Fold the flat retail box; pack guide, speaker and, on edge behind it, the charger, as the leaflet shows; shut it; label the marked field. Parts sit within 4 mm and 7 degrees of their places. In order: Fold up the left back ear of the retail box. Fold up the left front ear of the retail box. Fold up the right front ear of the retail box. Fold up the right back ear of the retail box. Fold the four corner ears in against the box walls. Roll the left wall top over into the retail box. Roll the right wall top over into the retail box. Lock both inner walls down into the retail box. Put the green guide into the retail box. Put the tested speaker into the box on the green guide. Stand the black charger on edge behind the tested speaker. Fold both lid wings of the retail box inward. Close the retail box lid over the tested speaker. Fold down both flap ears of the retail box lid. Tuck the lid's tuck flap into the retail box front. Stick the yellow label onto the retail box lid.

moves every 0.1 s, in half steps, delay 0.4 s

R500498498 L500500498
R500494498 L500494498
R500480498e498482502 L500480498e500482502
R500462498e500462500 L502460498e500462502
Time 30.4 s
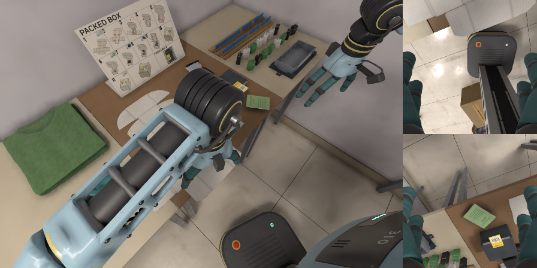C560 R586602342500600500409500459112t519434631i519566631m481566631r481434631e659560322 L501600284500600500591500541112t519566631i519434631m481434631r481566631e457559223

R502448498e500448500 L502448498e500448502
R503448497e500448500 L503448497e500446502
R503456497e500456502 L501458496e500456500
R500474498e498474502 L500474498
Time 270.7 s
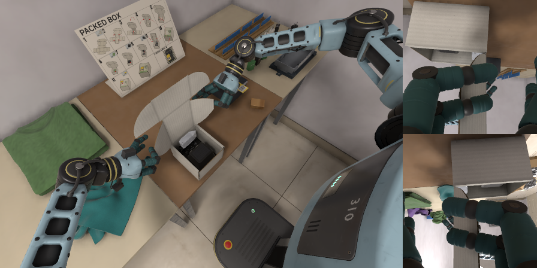C560 R507629345451564441572492431043t519424627i519484606m481485608r481425627e607571363 L465629303558564550430508571043t519575627i519516606m481515608r481576627e454571204

R475496464m500496494 L535496526495510493500m500504493
R482498471m500496493 L529496519m500504493
R492498482m500497496 L519498508m500502495
R498498489m500499500 Lm500499500
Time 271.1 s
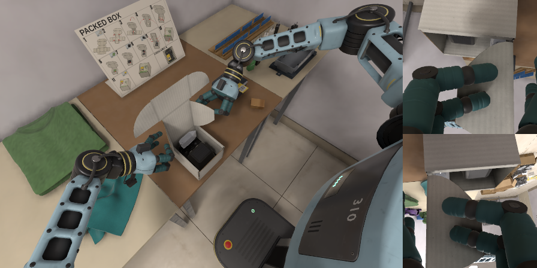C560 R505626335456563435576488437043t519424627i519484606m481486609r481425627e603571364 L475626305564563544435513575043t519575627i519516606m481514609r481576627e454570208

Rm500502505r500501500 Lm500496506r500499501
Rm500504507r500502501 Lm500494509r500498501
Rm500506508 Lm500492509
Rm500507509r500500501 Lm500492509r500499500
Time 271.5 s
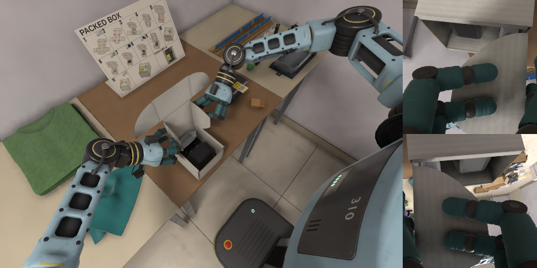C560 R501626330460561432579484440043t519424627i519484606m481481600r481424627e597571363 L480626309568561540439517577043t519575627i519516606m481519600r481576627e454571213

Rm500507508r500499500 Lm500494507r500501499
Rm500504505 Lm500498504
Rm500500499 Lm500503500
Rm500495495 Lm500507496
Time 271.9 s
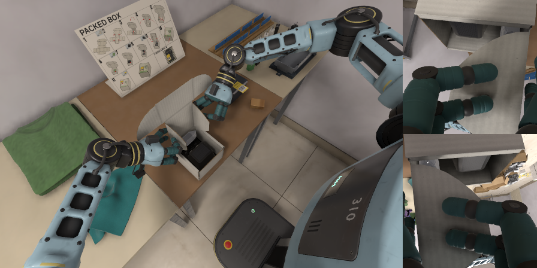C560 R501626330460561432579484440043t519424627i519484606m481484606r481426627e597571363 L480626309568561540439516577043t519575627i519516606m481515606r481574627e454571213

Rm500492491 Lm500508493
Rm500492490 Lm500508490
Rm500493491 Lm500505492
Rm500497495 Lm500501495
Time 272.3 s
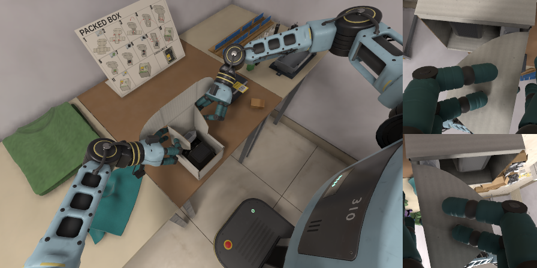C560 R501626330460561432579484440043t519424627i519484606m481488610r481425627e597571363 L480626309568561540439516578043t519575627i519516606m481513610r481575627e454571213

Rm500502503r500499499 Lm500496501
Rm500508509r500497497 Lm500493506
Rm500508510r500499498 Lm500492510
Rm500508510r500501500 Lm500492510
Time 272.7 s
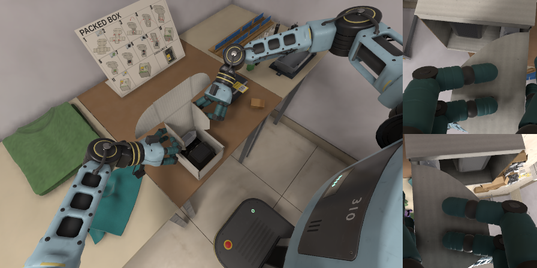C560 R501626330460561432579484440043t519424627i519484606m481479599r481424627e597571363 L480626309568561540439516578043t519575627i519516606m481521600r481575627e454571213

Rm500509510 Lm500492508
Rm500508508r500502502 Lm500495507
Rm500504505r500501501 Lm500499504
Rm500498499 Lm500505500
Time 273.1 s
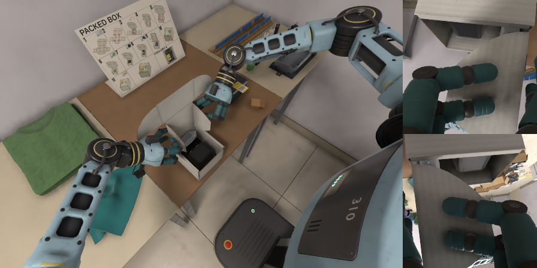C560 R501626330460561432579484440043t519424627i519484606m481483604r481423625e597571363 L480626309568561540439517577043t519575627i519516606m481516603r481575627e454571213

Rm500492493 Lm500507496
Lm500508493
Lm500507490
Rm500497497 Lm500504493
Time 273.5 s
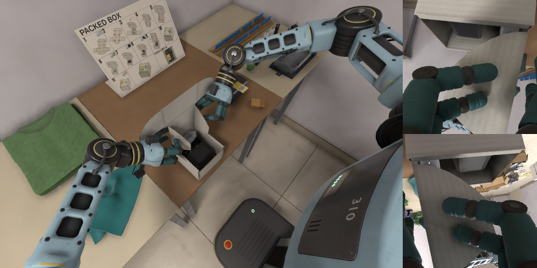C560 R501626330460561432579484440043t519424627i519484606m481490612r481424627e597571363 L480626309568561541439516577043t519575627i519516606m481511611r481575627e454571213

Lm500500496
Lm500495502
L502498498502500500500m500493505
R508502492505498505500 L510502494507502506500m500492509
